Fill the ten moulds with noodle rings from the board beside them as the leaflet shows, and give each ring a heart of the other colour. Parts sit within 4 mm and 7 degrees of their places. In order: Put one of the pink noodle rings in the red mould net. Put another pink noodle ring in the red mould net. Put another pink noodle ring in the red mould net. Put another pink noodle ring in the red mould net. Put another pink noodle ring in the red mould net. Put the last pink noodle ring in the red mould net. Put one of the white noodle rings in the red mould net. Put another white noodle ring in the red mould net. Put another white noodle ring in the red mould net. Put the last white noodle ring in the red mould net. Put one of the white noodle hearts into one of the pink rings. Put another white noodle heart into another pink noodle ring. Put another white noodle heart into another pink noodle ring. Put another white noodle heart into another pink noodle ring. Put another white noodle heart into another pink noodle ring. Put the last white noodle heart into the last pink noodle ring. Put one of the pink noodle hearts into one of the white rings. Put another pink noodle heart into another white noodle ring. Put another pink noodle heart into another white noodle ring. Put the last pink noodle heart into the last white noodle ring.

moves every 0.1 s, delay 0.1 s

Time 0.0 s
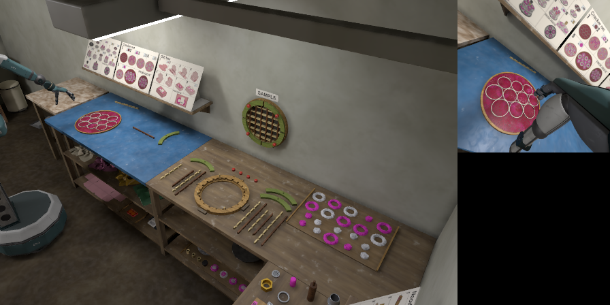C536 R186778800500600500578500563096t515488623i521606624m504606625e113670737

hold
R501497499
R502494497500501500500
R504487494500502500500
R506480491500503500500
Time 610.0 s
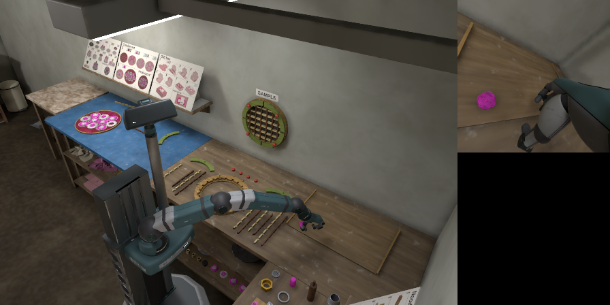C536 R596828541500600500598500520030t516517612i515579614m506544574e484756514

R489510540500494500500t499501498i500498499
R491511531500495500500t500508495i501490494m500500498
R494509521t500500496i501499496m500500501
R497508512501499500500t500502501i500498499m500499500
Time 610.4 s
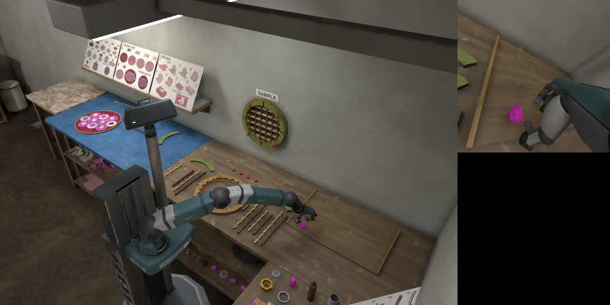C536 R593832553500600500597500526025t516519608i516574608m506544574e483756520

R499505505t500496499i499505499m500500501
Ri500503499
hold
hold
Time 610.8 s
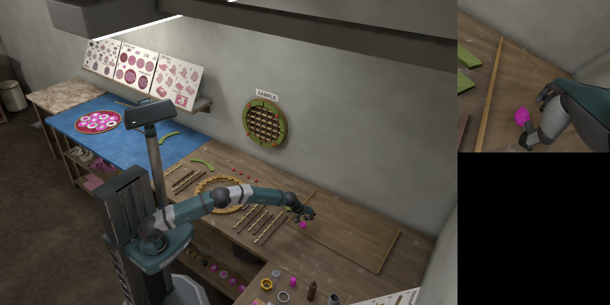C536 R593833554500600500597500526029t516517607i516578608m506544574e483757520

R499508500
R499517500
R499521500
R499519500
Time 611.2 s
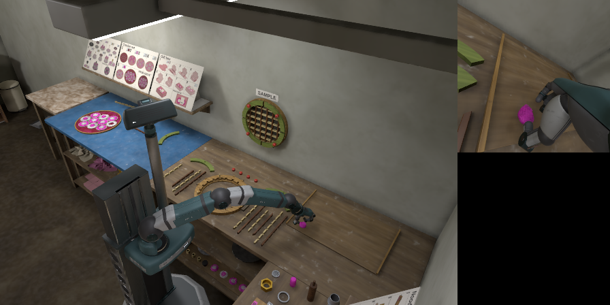C536 R592839554500600500597500526030t516516607i516578607m506544574e484759520

R500513500
R500507500
R500503500
hold
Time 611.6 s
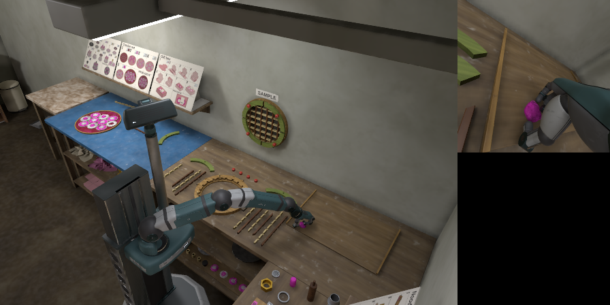C536 R592843554500600500597500526030t516516607i516578607m506544574e485762521

hold
Rt500503499i500495500
hold
Rt501506499
Ri501495500
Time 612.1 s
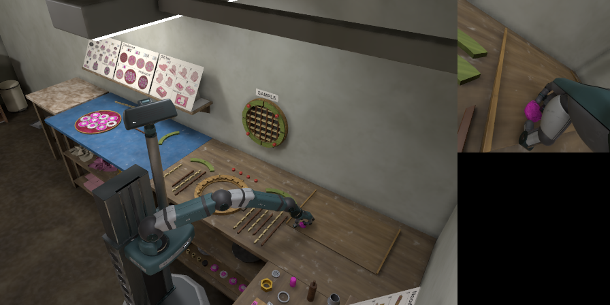C536 R592843554500600500597500526025t516519606i516574607m506544574e485762521

Ri501495500
Rt500498500i500499500
Rt500500499i500499499m500500499
Rt500503499i500497498m500500497
Rt500505499i501496498
